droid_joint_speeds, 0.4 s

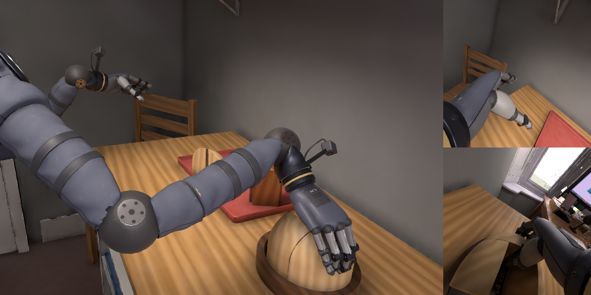R joints 30 51 -12 80 3 -102 91, 510 -635 86, 9 -19 -98, -19 -97 17, 41, tips 16 19 124, 21 75 125, 4 75 125, -12 70 121, -27 88 110. L joints 13 21 -12 134 -4 -74 91, 557 199 220, 73 -49 -48, -62 -77 -15, 96, tips 15 12 123, 21 -106 124, 4 -106 125, -13 -107 122, -28 -104 102. Torso joints 643. Base. Camera -3 -946 502, 58 73 -35, 79 -61 4

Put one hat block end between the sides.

[0.00, 0.00, 0.00, -0.01, 0.00, 0.01, 0.00, 0.50, -0.007, -0.097, 0.028, 0.002, 0.063, 0.013, 0.000, 0.040, 0.010, 0.001, 0.016, 0.002, 0.000, 0.007, -0.003, 0.00, 0.00, 0.00, 0.00, 0.00, 0.00, 0.00, 0.00, 0.000, 0.000, 0.000, 0.000, 0.000, 0.000, 0.000, 0.000, 0.000, 0.000, 0.000, 0.000, 0.000, 0.000, 0.000, 0.000, 0.000, 0.000, 0.000]
